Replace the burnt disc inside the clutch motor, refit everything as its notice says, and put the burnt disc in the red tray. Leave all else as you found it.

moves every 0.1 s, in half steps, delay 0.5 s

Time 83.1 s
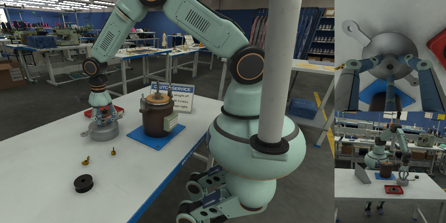C526 R430598427500600500531500595035t500474646i521513646m478514645e489474416

R513392501
R519396503498502499500
R526398505
R534400506500500500500i467477474
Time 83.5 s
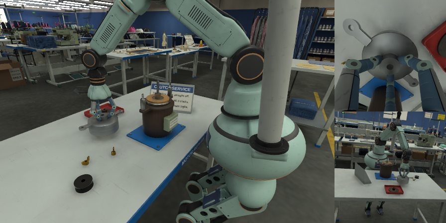C526 R430588427500600500531500595035t500475646i521513646m477514645e494467415

R543402507
R552408508
R561416509
R570424510
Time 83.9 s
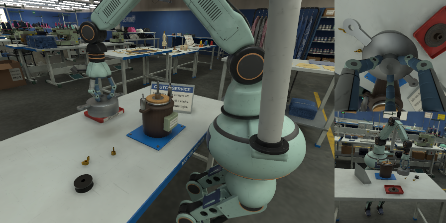C526 R433565427500600500531500595035t500475646i520513646m477514645e504455414

R579430511
R587442513
R591452514
R596464514
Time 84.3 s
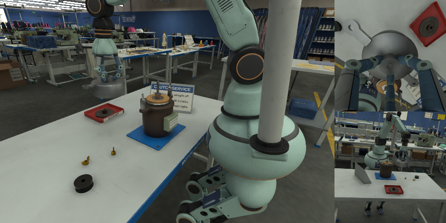C526 R442544428499600500531500595035t500474646i521513646m478513645e519444412

R598476514
R600492515
R596506514
R573522512
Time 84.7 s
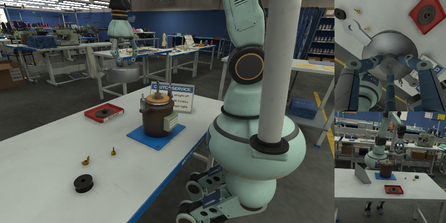C526 R459530431499600500531500595035t500474646i521513646m478513645e537436409

R548532507
R521522504
R504506500
hold
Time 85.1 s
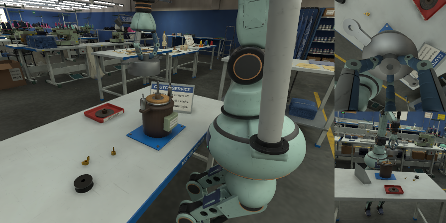C526 R480525433499600500531500595035t500474646i521513646m478513645e556431404

hold
R502516501500498500500i467476474
R502538501501496498500
R500548500
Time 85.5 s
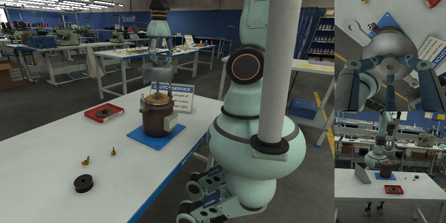C526 R492531435500600500531500595035t500474646i521513646m478513645e562430401

R501550498500498500500
R503548499
R502542501
R500532500
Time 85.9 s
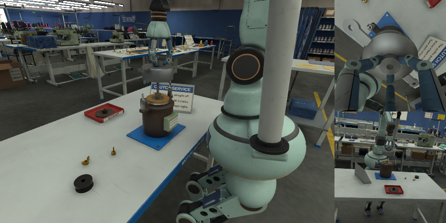C526 R492532435500600500531500595035t500474646i521513646m478513645e561430401

R500520500
R500514500
R500512500
R500512500
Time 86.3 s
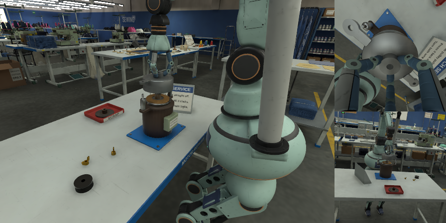C526 R492544435501600500529500596035t500474646i521513646m478513645e556431404

R501514498
R500514500
R500512500
R500512500
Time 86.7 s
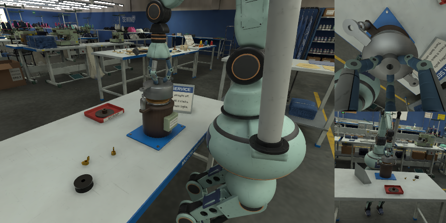C526 R492550435501600500529500596035t500474646i521513646m478513645e552432406

R500514500
R502514501
R502512501
hold
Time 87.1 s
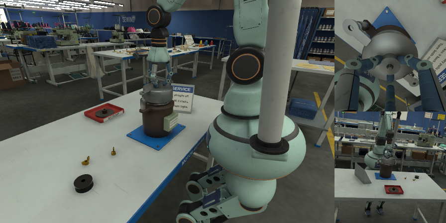C526 R492554435501600500529500596035t500474646i521513646m478513645e549432407

hold
R501498498
Ri467476474m533478477
R500500500t500523489i473481482m526482484
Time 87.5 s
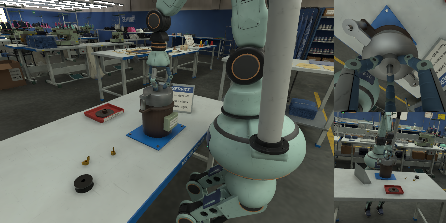C526 R492557435501600500529500596035t500474646i521513646m478513645e546433408

Rt500508497i490493496m510493496
Rt500499500i501500500m499501500
Rt500497500i503502500m498502500
R500500500t500496500i504502500m497503500
Rt500488500i512507500m490506500
Rt500490500i511506500
Rt500494500i507504500m494503500
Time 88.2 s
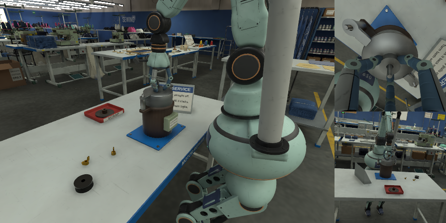C526 R492558435500600500529500596036t500474646i521513646m477513646e546433408

hold
hold
hold
hold
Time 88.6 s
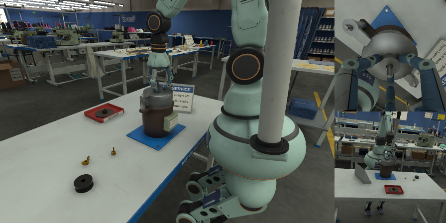C526 R492558435500600500529500596048t500467646i527516646m473517646e546433408

R500466500
R498432499t500494500i505503500m494503500
R497424493
R491434485i505502500
R475452462
R458470437
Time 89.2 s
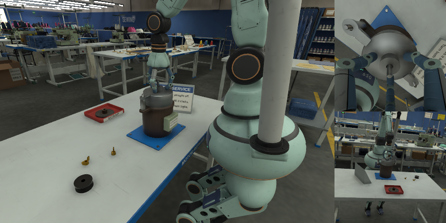C526 R492558435500600500529500596061t500461646i533520647m467520646e546433408

R450490420
R444506414
R443520411
R445528412
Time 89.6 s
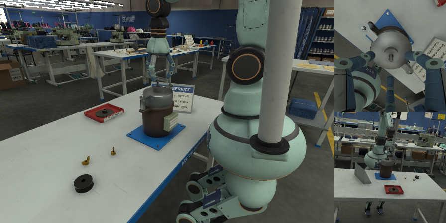C526 R491543433500600500529500596072t500456646i538522646m462522646e556431404

R446534415
R446540418
R448546419
R448550421
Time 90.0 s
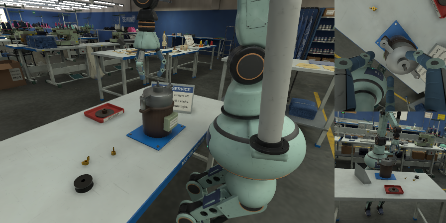C526 R481540417501600501529499596073t500455646i539522646m461523646e553431405

R448554421
R452558424
R454562427
R453566429
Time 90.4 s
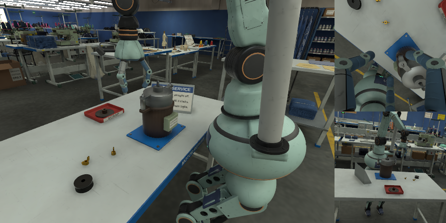C526 R469547399501600501529498596073t500455646i539522646m461523646e539435404

R455570430
R457574434
R459576438
R463578440
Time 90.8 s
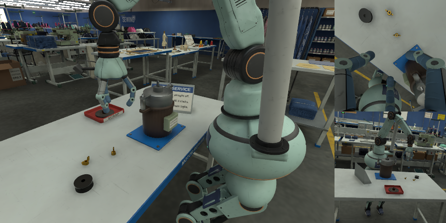C526 R457558382501600501529498596073t500455646i539522646m461523646e523441398

R465584447
R468588453
R477582466
R487568480
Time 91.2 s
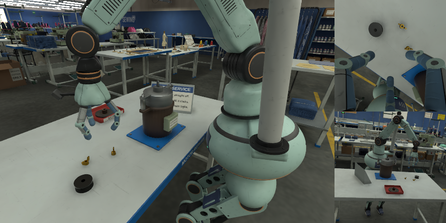C526 R447573367501600501529499596073t500455646i539522646m461523646e507452390

R494540491
hold
hold
hold
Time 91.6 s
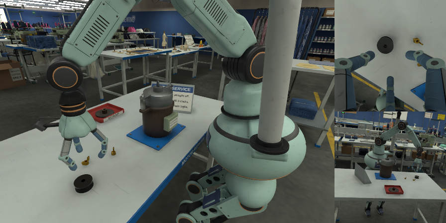C526 R439591355501600501529499596073t500455646i539522646m461523646e495467380

hold
R498524499497500501500
R499546497t500505500i495497500m505497500
R498550499t500512500i490494500m510494500
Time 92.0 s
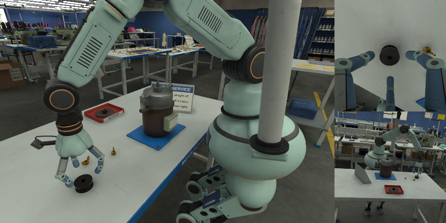C526 R438600352500600501529499596073t500455646i539522646m461523646e491474377

R498544499i490494500
R500526500t500511500i489494500m510494500
Rt500511500i489494500m509495500
Rt500498500i493496500m499501500
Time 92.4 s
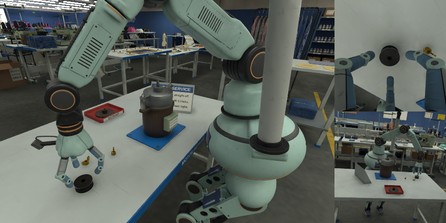C526 R438602352500600500529500596073t500455646i539522646m461523646e490475377

Rt500513495i483490492m517490493
Rt500527487i467481479m534480480
R501502498t500538479i458476466m544475468
Ri459476468m543475469
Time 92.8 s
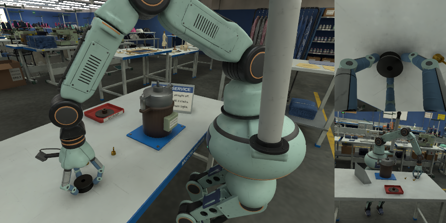C526 R437611351500600500529500596051t500467646i529516647m470517646e487481376

Rt500536481
Ri460476469
Rt500535481
R500494500
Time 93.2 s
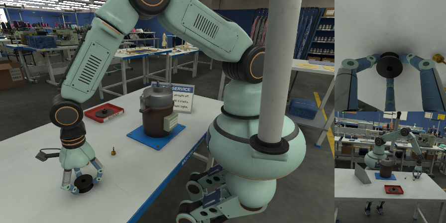C526 R437611351500600499529500596047t500468646i525515646m471516646e487481376

R502470504
R505442508
R510416518
R518404531
R525402542
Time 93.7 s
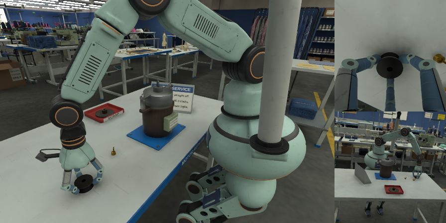C526 R437611351500600500529500596046t500469645i525515646m472517646e487481376

R532404549
R535408556
R537414560
R539420565
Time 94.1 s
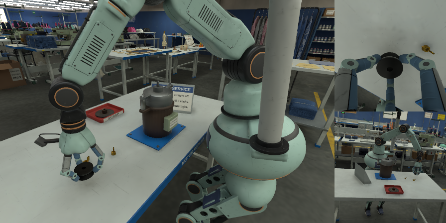C526 R439597354500600499529501596046t500469645i525515646m472517646e491473379

R543422570
R544426572
R548430574
R547436578
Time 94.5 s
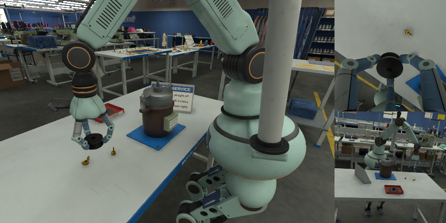C526 R446577365499600499529501596046t500469645i525515646m472517646e503456388

R548438581
R551444583m542473469
R553450584
R553454587
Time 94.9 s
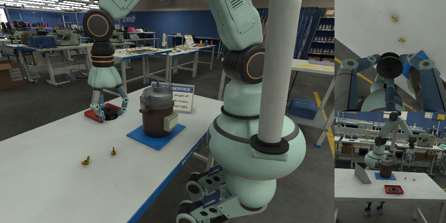C526 R455562378499600499529501596046t500469645i525515646m472517646e519443397

R554460590
R556468591
R556476594503500499500
R556490594
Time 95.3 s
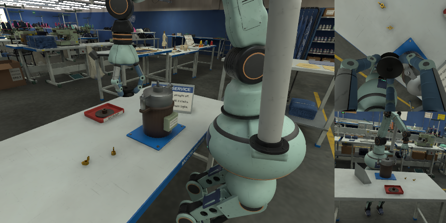C526 R467547398499600499529501596046t500469645i525515646m471517646e536435404

R556506591
R543524570
R526534545
R512526522
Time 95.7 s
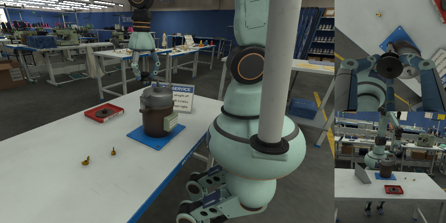C526 R480539417499600498529502596046t500469645i525515646m471516646e551432405

R505508508
R502500501
hold
R500502500
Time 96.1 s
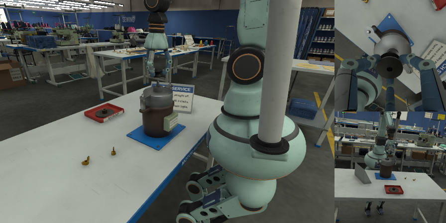C526 R490542433499600499529502596046t500469645i525515646m471516646e556431404

R500510500501500498500
R501520498503500499500
R499526497
R500528500
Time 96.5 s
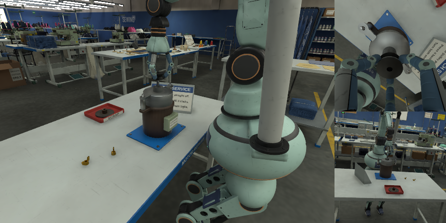C526 R491544435500600499529501596046t500469645i525515646m471516646e555431404

R500528500
R500524500
R502520501
R501516503
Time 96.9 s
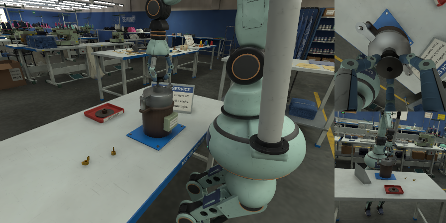C526 R491547435500600500529499596046t500469645i525515646m471516646e553431405

R500518500t499535482i461475470
R500522500t500535481i460476469m543476470
R502526501
R502528501
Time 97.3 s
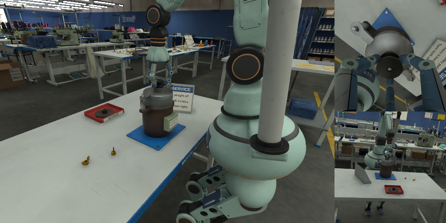C526 R491553435500600500529499596046t500469645i524515646m471516645e550432407

R501528503
R501526503
R502516501
R502506501
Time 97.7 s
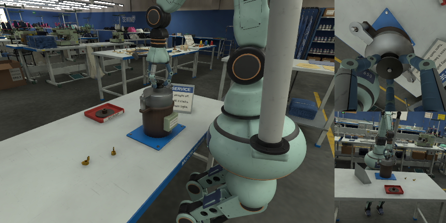C526 R491554435500600500529500596045t500469645i524515645m471516645e549432407

R502500501
R500496500
hold
hold
Rt500528488i467481479m534480481
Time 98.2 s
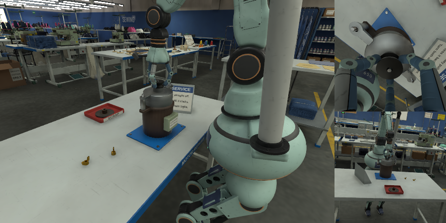C526 R491554435500600500529500596045t500469645i524515645m471516645e549432407

Rt500510497i488493495m513493496
Rt500499500i501500500m499500500
Rt500497500i502501500m498501500
Rt500496500i503502500m497502500
Rt500488501i513507500m491506501
Rt500488501i513507500m491506501
Rt500493501i509505500m494504500
hold
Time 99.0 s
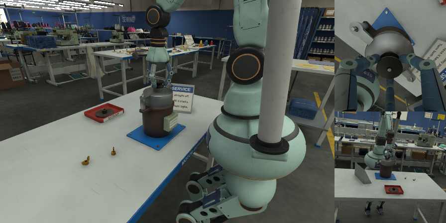C526 R491553435500600500529500596048t500468645i526515646m470517646e549432407

hold
hold
hold
R500470500t500512500i490494500m510494500
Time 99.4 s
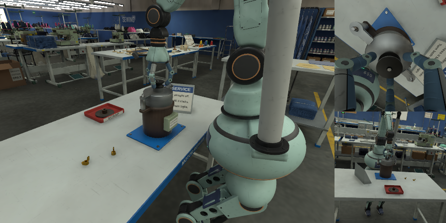C526 R491553435500600501529499596069t500457646i536521646m463521647e549432407

R497440498
R486440484t500511500i490494500m510494500
R471452467t500505499i494496499m506497499
R450468449498502499500t500517494i480488492m520488492
R436482433t500505499i495497499m505497499
R431498427t500512496i485491494m515491494
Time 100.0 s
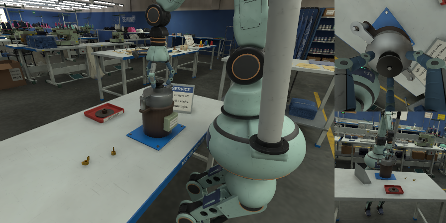C526 R491551435500600501529499596070t500458647i537522646m462522646e551432406

R432510425500502500500t500491503i509506504m491505504
R432522425
R432534428497502501500
R436548433
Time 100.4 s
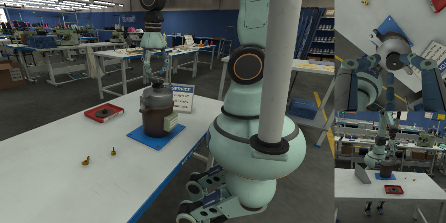C526 R485540428500600501530499596040t500472645i524514645m475514644e555431405

R442560439499502502500
R449572446499502502500i501500500
R458582454499502502500
R466592464499502502500
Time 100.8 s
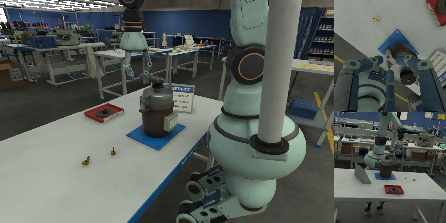C526 R470541412501600502531498595037t500472645i522513645m477513645e543433406

R474598474499502502500
R483600482499502502500
R489604488499502502500
R493604493
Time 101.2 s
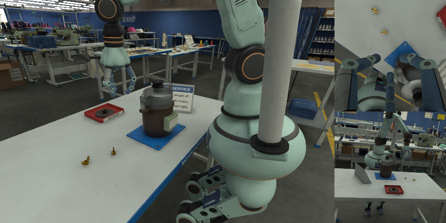C526 R457553399501600501532499595046t500469646i527516646m473515646e526440404

R497602498499502502500
R498588499
R500570500
R502540501
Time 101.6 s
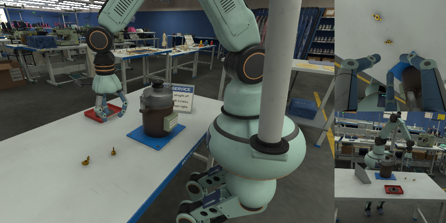C526 R451574392501600501533499594046t500469646i527515646m473515646e510449401

hold
hold
hold
R498524499500502500500
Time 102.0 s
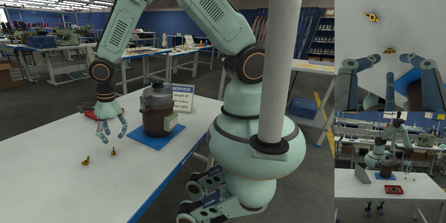C526 R450595391501600500534499594046t500469646i527515646m473515646e497461399

R499546497t500505500i495497500m504498500
R499552497t500511500i490494500m510495500
R498544499t500511500i490494500m510495500
R500526500t500511500i490494500m510494500
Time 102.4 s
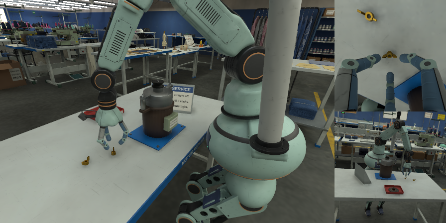C526 R450601391500600500534500594046t500469646i527515646m473515646e495464399

Rt500501500i497499499m502499499
Rt500505498i492496497m507496497
Rt500508497i489494495m510494495
Rt500512495i486492493m514492493
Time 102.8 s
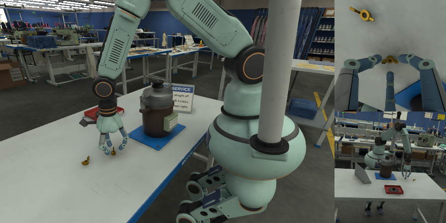C526 R450608391501600500535500594038t500473646i523513647m476514646e491469398

R500500500t500511496i487493493m514492493
Rt500510495
hold
hold
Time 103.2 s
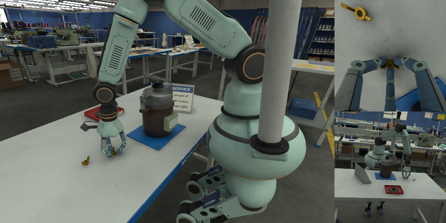C526 R450612391500600500535500594020t500481646i515509646m484509645e489472398

R500476500
R500448500
R500420500
R502402501
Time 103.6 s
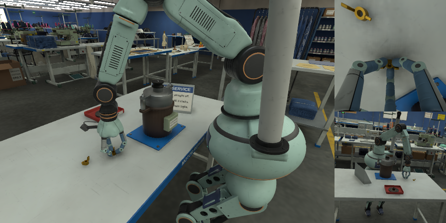C526 R450612391500600500535500594013t500485645i511507644m487508645e489472398

R503394502
R504392505
R508390510
R512392515500498500500
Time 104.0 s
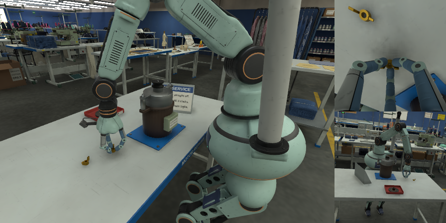C526 R450606391500600500535500594013t500485645i511507644m487508645e492468398

R517396521
R525398528
R532404540m513491492
R539412549499498497500
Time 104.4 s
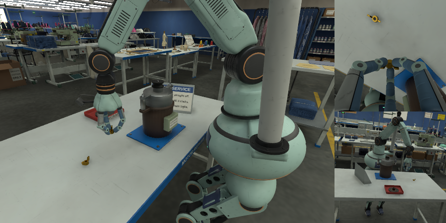C526 R450583391500600500535500594013t500485645i511507644m487508645e505454400

R548424558
R556434565
R560446572
R563458579503498499500
